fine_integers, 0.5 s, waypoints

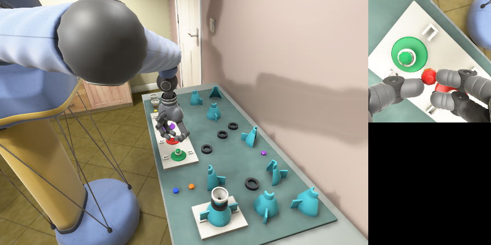R 583 -243 89, 0 -1 -100, -71 71 -1, 10, tips 0 -18 159, 15 17 161, -15 12 158. Base. Camera 551 -953 668, 9 81 -58, 99 -16 -6
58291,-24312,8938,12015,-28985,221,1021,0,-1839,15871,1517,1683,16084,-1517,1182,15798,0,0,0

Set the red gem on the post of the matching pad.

58659,-17115,7916,12041,-29003,113,0,0,-1375,15631,1517,1108,15795,-1517,1256,15810,-3,9,3
